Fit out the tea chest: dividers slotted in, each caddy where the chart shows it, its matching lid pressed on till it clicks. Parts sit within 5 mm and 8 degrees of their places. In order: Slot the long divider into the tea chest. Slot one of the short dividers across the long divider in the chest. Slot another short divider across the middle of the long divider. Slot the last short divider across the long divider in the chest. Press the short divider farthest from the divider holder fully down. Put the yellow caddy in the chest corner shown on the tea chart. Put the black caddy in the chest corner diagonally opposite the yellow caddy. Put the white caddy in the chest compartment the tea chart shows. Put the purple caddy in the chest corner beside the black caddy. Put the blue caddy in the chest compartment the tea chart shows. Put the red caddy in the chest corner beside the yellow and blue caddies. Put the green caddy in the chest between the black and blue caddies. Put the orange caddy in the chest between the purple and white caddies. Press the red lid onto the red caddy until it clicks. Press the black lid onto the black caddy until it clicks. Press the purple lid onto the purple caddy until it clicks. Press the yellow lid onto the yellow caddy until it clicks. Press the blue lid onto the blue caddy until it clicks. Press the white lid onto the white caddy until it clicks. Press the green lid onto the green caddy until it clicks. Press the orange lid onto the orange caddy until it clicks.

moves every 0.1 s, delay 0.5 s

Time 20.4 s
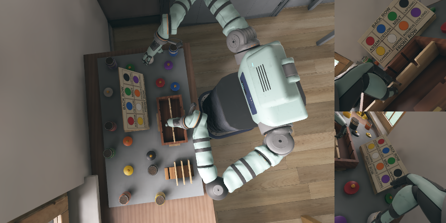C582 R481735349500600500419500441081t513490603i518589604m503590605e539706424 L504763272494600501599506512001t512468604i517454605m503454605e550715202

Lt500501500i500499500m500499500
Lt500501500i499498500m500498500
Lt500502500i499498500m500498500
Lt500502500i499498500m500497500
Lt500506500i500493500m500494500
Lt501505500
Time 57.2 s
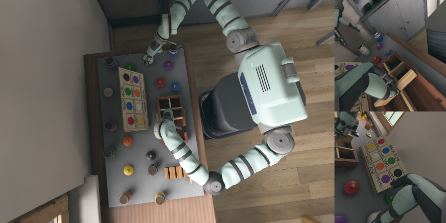C582 R481735349500600500419500441081t513490603i518589604m503590605e539706424 L503753276517597483514480403002t514470605i518456605m504455605e546710207

L502500499500500500500
hold
hold
L502500499500502500500
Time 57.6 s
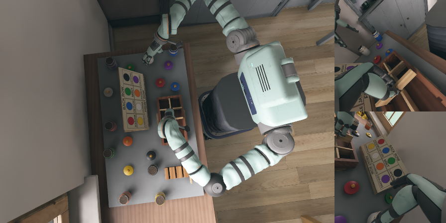C582 R481735349500600500419500441081t513490603i518589604m503590605e539706424 L503753277510598481515480403002t513470605i518456605m504455605e546710206

L501500499500503501500
L502499499499502503500
L503499500498501504500
L503500500498500505500
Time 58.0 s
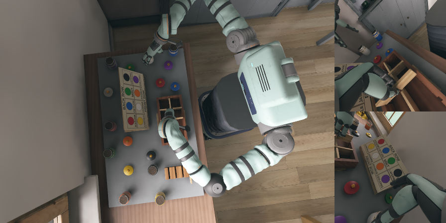C582 R481735349500600500419500441081t513490603i518589604m503590605e539706424 L503753276510598481516480403002t513470605i518456605m504455605e547710206

L503499500498500505500
hold
L501499499500500501500
L501499499500500501500
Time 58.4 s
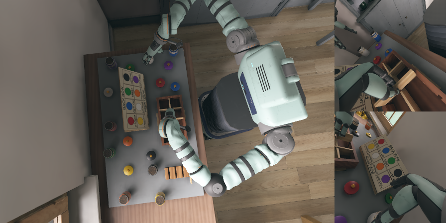C582 R481735349500600500419500441081t513490603i518589604m503590605e539706424 L504753276507598480513479403002t514470605i518456605m504455605e547710206

hold
hold
Lt501488495
L502499499
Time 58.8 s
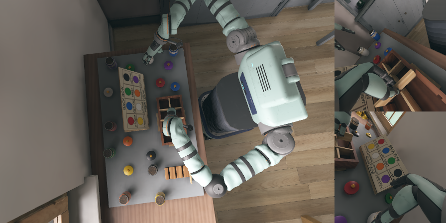C582 R481735349500600500419500441081t513490603i518589604m503590605e539706424 L504753277502597478514478404002t514470605i518456605m504455605e547710205

L501499500500500498500
L500499500500500496500
L499499499500500495500
L499499499500500495500
L500499499500500497500
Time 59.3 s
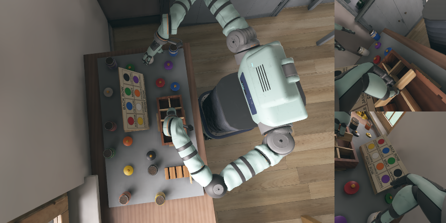C582 R481735349500600500419500441081t513490603i518589604m503590605e539706424 L504753277501597478514478404002t514470605i518456605m504455605e547710205

hold
hold
L501500499
L501502499501500499500
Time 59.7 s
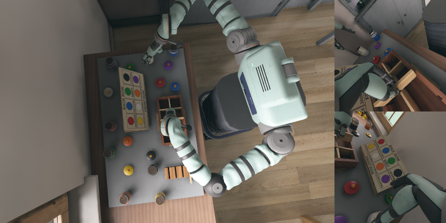C582 R481735349500600500419500441081t513490603i518589604m503590605e539706424 L504753277506597478513477404002t514470604i518456605m504455605e546709206

L501504498502500498500
L501506498502500498500
L501506498
L501506499501500499500
L501506499
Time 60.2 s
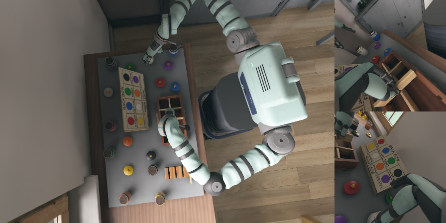C582 R481735349500600500419500441081t513490603i518589604m503590605e539706424 L503753277509597478513477404002t514470604i518456605m504455605e546709207

L501504499
L502502499
Lt500488496
L501499499
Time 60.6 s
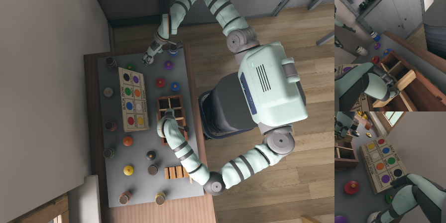C582 R481735349500600500419500441081t513490603i518589604m503590605e539706424 L504755277512597480512479403002t514470604i518456605m504456605e546711207

hold
hold
Lt500494498i500503499m500501499
Lt500499500i500501500m500501500
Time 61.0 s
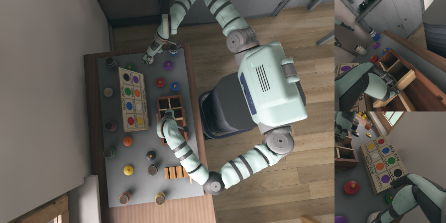C582 R481735349500600500419500441081t513490603i518589604m503590605e539706424 L504757277512597481512479403002t514470604i518456605m504455605e546713207

Lt500501500i500499500m500499500
Lt500502500i500498500m500498500
Lt500502500i500497500m500497500
Lt500502500i500496500m500497500
Lt500503500m500497500
Lt500501500i500495500m500496500
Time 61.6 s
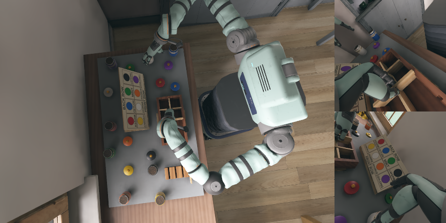C582 R481735349500600500419500441081t513490603i518589604m503590605e539706424 L504757277512597481512479403003t513471605i518456606m504455605e546713207

Lt500499500
hold
L501497499t499499500
L501496499
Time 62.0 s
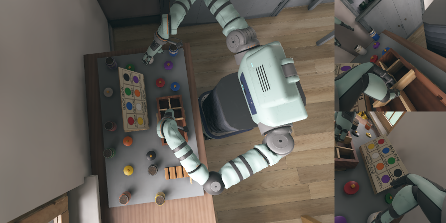C582 R481735349500600500419500441081t513490603i518589604m503590605e539706424 L503758277512597481512479403008t513474605i518453605m504452605e546713207

L502492499
L502486499501500501500
L502485498507500505500
L504491496516500510500
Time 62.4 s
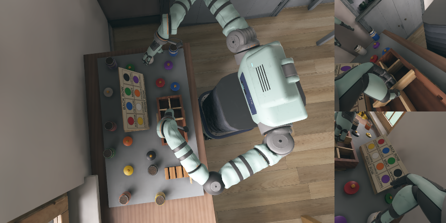C582 R481735349500600500419500441081t513490603i518589604m503590605e539706424 L504757277512597481512479403012t513474605i518448605m504449605e546713207

L505496495516500510500
L503498496508500505500
hold
hold
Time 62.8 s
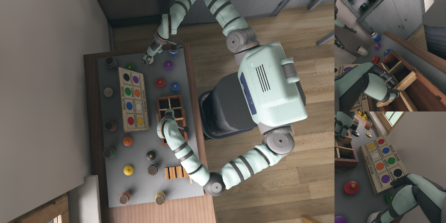C582 R481735349500600500419500441081t513490603i518589604m503590605e539706424 L504753277511598483512482402012t513474605i518448605m504449605e546711206

hold
hold
L495498498501500500500t500496500i500503500m500502501
L490499497t500494500i500506500m500504501
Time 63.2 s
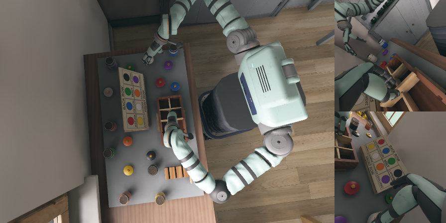C582 R482735348500600500419500441081t513490603i518589604m503590605e539706424 L504752275500600500513500401012t513474605i518448605m504449605e553718198

L493499498m500505500
L498499499t500494500i500506500m500506500
Lt500495500i500506500m500506500
L502500499t500498499i500503499m500501499
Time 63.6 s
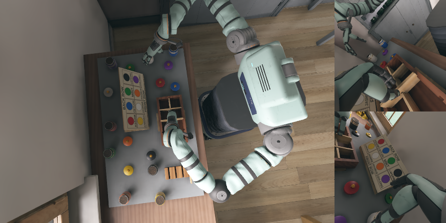C582 R481735349500600500419500441081t513490603i518589604m503590605e539706424 L504752276500600500513500401012t513473605i518448605m504449605e553718198

L502502499t501494498i500506498m500502499
L501504500t501489496i499508497m500504498
L500509500t501490497i499505498m500504499
L500514500t501494499i500502500m500501501
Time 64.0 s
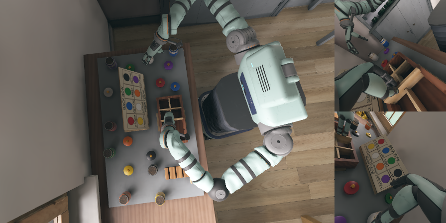C582 R481735349500600500419500441081t513490603i518589604m503590605e539706424 L501752275500600500513500401000t513467605i518454606m504454606e552718200

L501514499t502491497i500504498m500501500
L501511498t503487496i500506498m500501500
L501508499
L501507499
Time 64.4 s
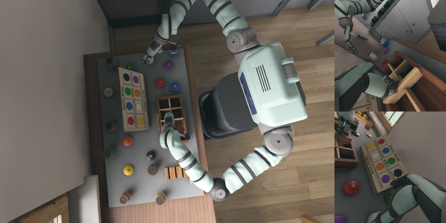C582 R481735349500600500419500441081t513490603i518589604m503590605e539706424 L501754275500600500513500401000t512465604i518460605m504458604e552719200

hold
hold
hold
L501503498
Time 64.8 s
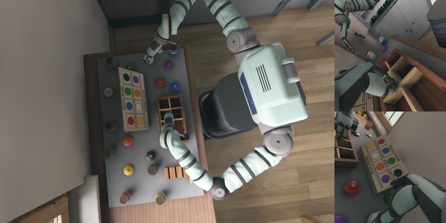C582 R481735349500600500419500441081t513490603i518589604m503590605e539706424 L501758275500600500513500401000t512464604i519459605m504460603e552722200

L501501498t501494497i499502499m500497501
L501499499t501504499i499494500m500491501
L501497499t501511500i500487501m500487502
L502496499i500487501
L502493499500499500500i500489500m500493501
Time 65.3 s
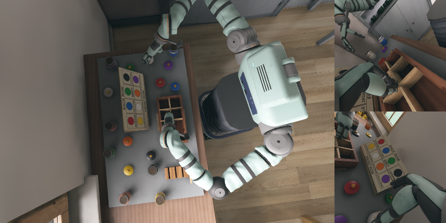C582 R482735349500600500419500441081t513490603i518589604m503590605e539706424 L501758275500600500513500401000t512464605i519460605m504460603e552722200

L503486497500498500500t500504500i499493500
L505479491500495500500i499498499
L510477476500486500500
L516479461500477500500i500501500
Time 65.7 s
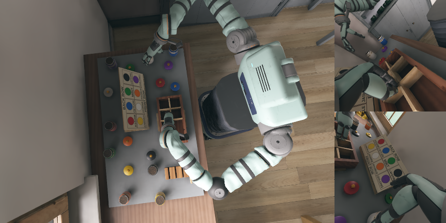C582 R481735349500600500419500441081t513490603i518589604m503590605e539706424 L500758275500600500513500401004t513469604i518454605m504451605e552722200

L520484453500469500500
L520489452500464500500
L519493454500463500500
L518496456500462499500
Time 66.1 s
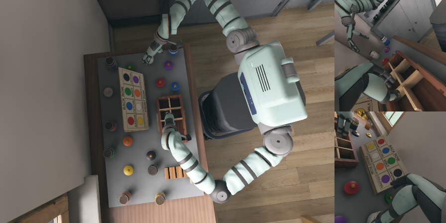C582 R481735349500600500419500441081t513490603i518589604m503590605e539706424 L502751272500600500520500402017t513475604i518445605m504446605e553718198

L518498457500462499500
L518500457500463500500
L519502454500463500500
L520504451500464499500
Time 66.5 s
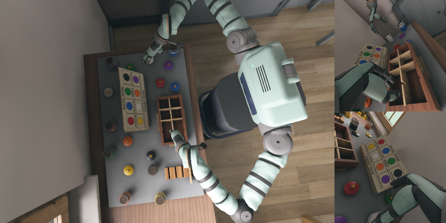C582 R482735348500600500419500441081t513490603i518589604m503590605e539706424 L510746252499600500564500423017t513475604i518446605m504446605e571709182

L520509453500470499500
L517513459500478500500
L512516472500488500500
L507517486499495499500
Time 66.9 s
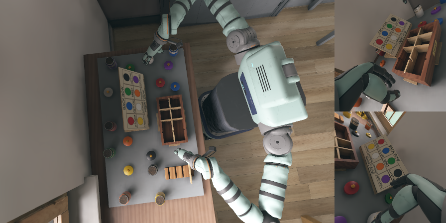C582 R481735349500600500419500441081t513490603i518589604m503590605e539706424 L518746232499600500596501471017t513475604i518446605m504446605e591700174

L503511495
hold
hold
hold
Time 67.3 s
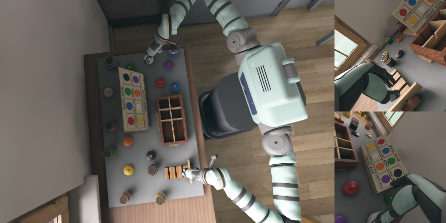C582 R482735349500600500419500441081t513490603i518589604m503590605e539706424 L526750213499600501599501511017t513475604i518446605m504446605e608694172

hold
L500499500
L500499501
hold
hold
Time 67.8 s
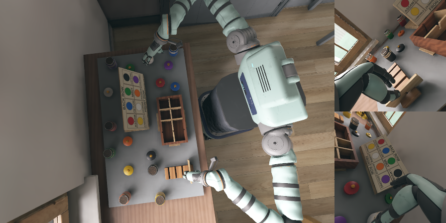C582 R481735349500600500419500441081t513490603i518589604m503590605e539706424 L527755211500600500599500514017t513475604i518446605m504446605e610695172

hold
L500505500
L500512500500501501500
L501515500
L501514500
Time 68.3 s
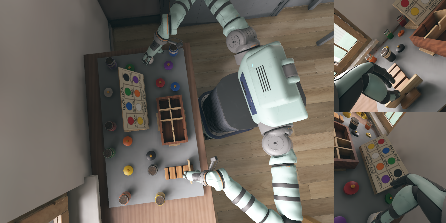C582 R481735349500600500419500441081t513490603i518589604m503590605e539706424 L527755211500600500599500514017t513475604i518446605m504446605e610695172

L501510500
L501506500
L501503500500500500500
hold
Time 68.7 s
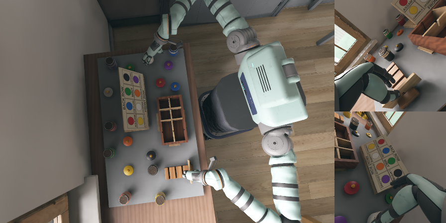C582 R481735349500600500419500441081t513490603i518589604m503590605e539706424 L526759211500600500599500513017t513475604i518446605m504446605e609697172

hold
L501498500
Lt500498500i500502500m500503500
Lt500496500i500505500m500505500
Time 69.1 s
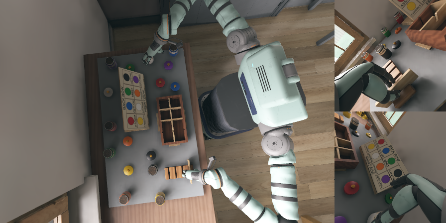C582 R481735349500600500419500441081t513490603i518589604m503590605e539706424 L526763211500600500599500513017t513475604i518446605m504446605e608699171

Lm500505500
Lt500496500i500505500m500505500
Lt500496500i500505500m500505500
Li500505500m500505500
Lt500496500i500505500m500505500
Lt499500500m500501500
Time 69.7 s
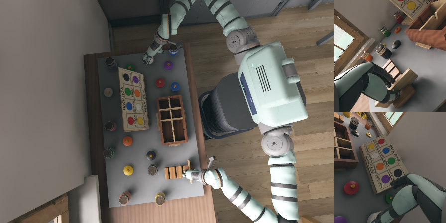C582 R481735349500600500419500441081t513490603i518589604m503590605e539706424 L526763211500600500599500513012t513473604i518448605m504449605e608699171

Lt500495499i500503499m500501499
Lt501491497i499504498m500502498
L501497500t501488496i499505497m500503498
L501486501500502500500
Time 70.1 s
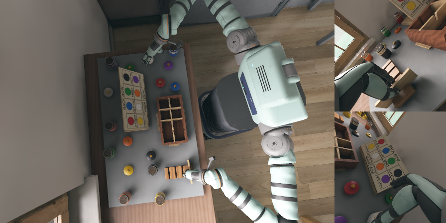C582 R481735349500600500419500441081t513490603i518589604m503590605e539706424 L526763211500600500599500513004t513470605i518453606m504454606e608699171

L500473504500506500500t501489496i500508497m500505498
L496464514500516500500
L491461524500526500500
L488467532500532500500e480498502
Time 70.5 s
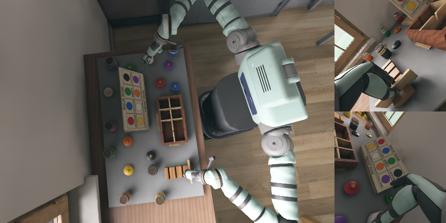C582 R481735349500600500419500441081t513490603i518589604m503590605e539706424 L526763211500600500599500513002t513469605i518455606m504454606e608699171

L486475536500536500500
L486482536500538500500
L487487536501538500500
L487490537501537500500
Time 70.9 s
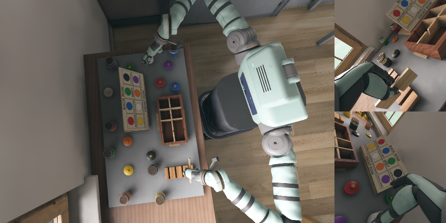C582 R482735349500600500419500441081t513490603i518589604m503590605e539706424 L525751215500600500600500495001t513469604i518455605m503455605e609695172

L486494538500537500500
L485497542500537500500
L484500545501536500500
L484506542501529501500
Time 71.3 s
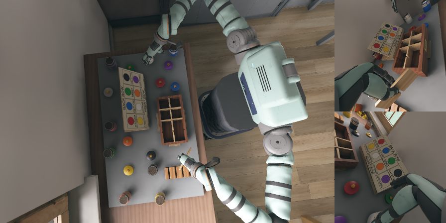C582 R481735349500600500419500441081t513490603i518589604m503590605e539706424 L518741231500600499582500443001t513469604i518455605m503455605e598697173

L487512536500520501500
L493517522500510501500
L498518509500503501500
L501511502
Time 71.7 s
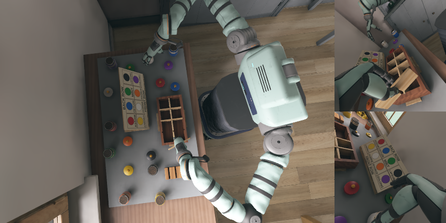C582 R481735349500600500419500441081t513490603i518589604m503590605e539706424 L511740249501600500539500408001t513469604i518455605m503455605e577704179

hold
hold
hold
hold
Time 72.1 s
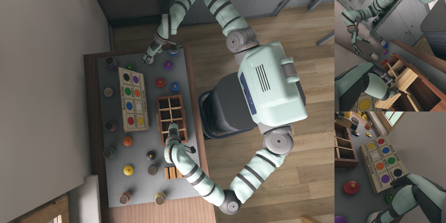C582 R481735349500600500419500441081t513490603i518589604m503590605e539706424 L506746262500600500513500401001t513469604i518455605m503455605e560711190

hold
L502499498
hold
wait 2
L501500500502501501500
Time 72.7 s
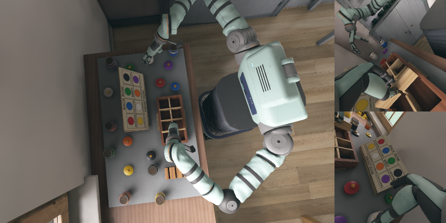C582 R481735349500600500419500441081t513490603i518589604m503590605e539706424 L506748262500600500513500401001t513469604i518455605m503455605e560713190

L500502500504503502500
L501503499
L501503500501501500500
hold
hold
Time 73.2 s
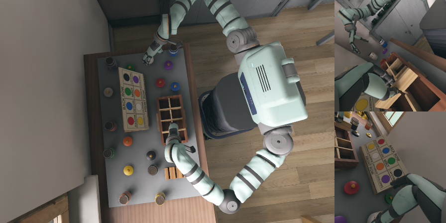C582 R481735349500600500419500441081t513490603i518589604m503590605e539706424 L506748262500600500513500401001t513469604i518455605m503455605e560713190

hold
hold
L501499499
L501500499
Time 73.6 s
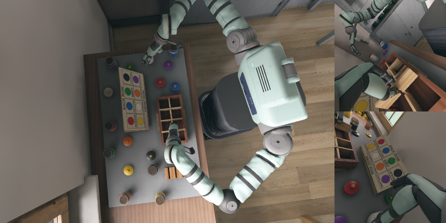C582 R481735349500600500419500441081t513490603i518589604m503590605e539706424 L506750262499600504510504401001t513469604i518455605m503455605e561715190

L502502499
L502503500
L501502500
L501501500
L501501500
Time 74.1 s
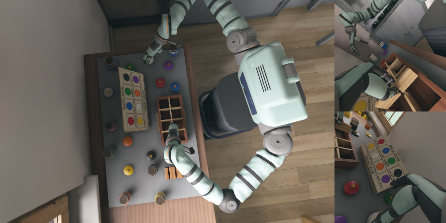C582 R481735349500600500419500441081t513490603i518589604m503590605e539706424 L506750262499600504510504401001t513469604i518455605m503455605e561716190

L501501499
L501501499
L501501500
hold
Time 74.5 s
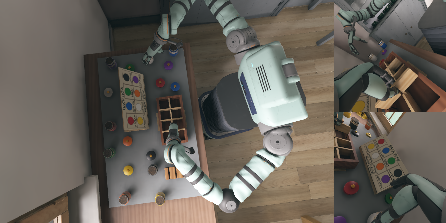C582 R481735349500600500419500441081t513490603i518589604m503590605e539706424 L506752262499600504510504401001t513469604i518455605m503455605e561717190

hold
L501500499t501492498i499506498m500504499
Lt500497499i500502499m500501499
Lt500501500i500499500m500499500
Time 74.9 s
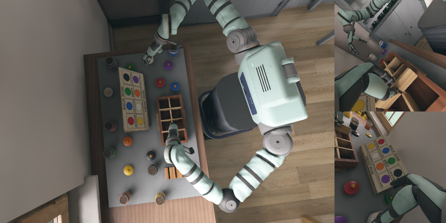C582 R481735349500600500419500441081t513490603i518589604m503590605e539706424 L506753262499600504510504401001t513469604i518455605m503455605e561717190

Lt500501500m500498500
Lt500502500i500498500m500498500
Lt500502500i500497500m500497500
Lt500504500i500496500m500496500
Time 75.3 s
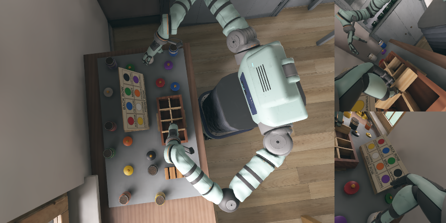C582 R481735349500600500419500441081t513490603i518589604m503590605e539706424 L506753262499600504510504401001t513469604i518455605m503455606e561717190

Lt500502500i500496500m500496500
Lt500501500i500497500m500496500
Lm500498500
hold
L501496500
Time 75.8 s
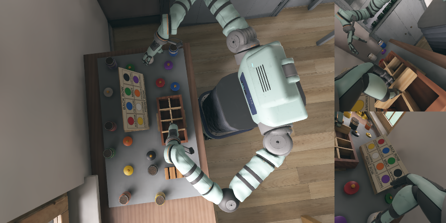C582 R481735349500600500419500441081t513490603i518589604m503590605e539706424 L506753262499600504510504401007t513472604i518452605m503452605e561717190

L501493500
L502488499
L502484499500499500500
L501488500498498500500
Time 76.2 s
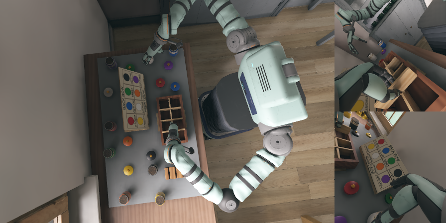C582 R481735349500600500419500441081t513490603i518589604m503590605e539706424 L506753262499600504510504401012t513473604i518449605m503448605e561717190

L501494500496497499500
hold
L501498499
hold
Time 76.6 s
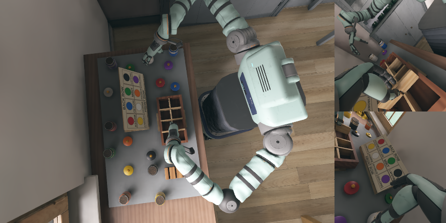C582 R481735349500600500419500441081t513490603i518589604m503590605e539706424 L506750262499600504511504401012t513473604i518448605m503448605e561716190

hold
L502499499t500497500i500503500m500503500
Lt500495500i500505500m500506500
Lt500495500i500505500
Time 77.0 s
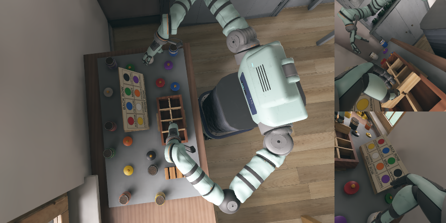C582 R481735349500600500419500441081t513490603i518589604m503590605e539706424 L506748262500600500514500401012t513473604i518448605m503448605e560713190

L501500500t500495500i499506500m500506500
Lt500496500i499506500m500506500
L501501499t500496500
L502502499t500498500i500503499m500501499
L502504500t500494498i500506498m501502498
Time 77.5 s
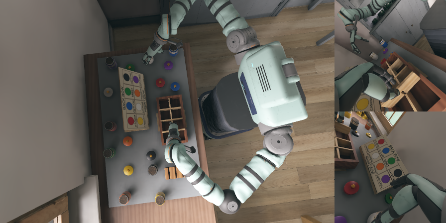C582 R481735349500600500419500441081t513490603i518589604m503590605e539706424 L506748261500600500514500401008t513471604i518450606m503450606e560713190

L501507500t501490496i500508497m501503498
L501511500t500494498i500503499m500501501
L501513499t501491497i499504498m500501501
L501515499t501487496i499506498m500501501
